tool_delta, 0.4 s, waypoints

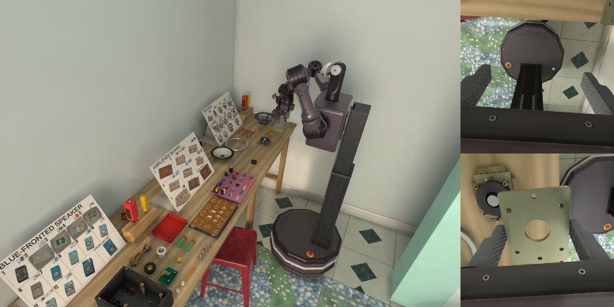R 375 993 1806, 0 100 0, 90 0 -44, 76. L 370 834 1609, 0 100 -1, 48 0 88, 110. Base. Camera 1964, 2 57 82, 100 -3 0

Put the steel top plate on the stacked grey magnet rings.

R498501499500500500484 L499498500500500500500 B502491499
